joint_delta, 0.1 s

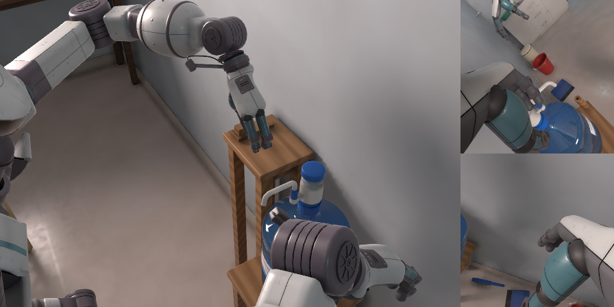R joints 110 78 -56 121 72 -79 41, 676 -392 988, 0 0 -100, 100 0 0, 119, tips 21 -14 152, 30 130 154, 6 130 155. L joints 127 53 -82 110 109 -60 -37, 698 95 957, 16 -5 -99, -2 100 -5, 50, tips 21 -23 153, 34 -93 155, 9 -93 154. Torso joints 286. Camera 372 -672 1664, 24 70 -67, 93 -36 -4

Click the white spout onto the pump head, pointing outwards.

R500500500500500499500500t500500500i500500500m500500500 L499505502501504493497501t500500500i500501500m500500500
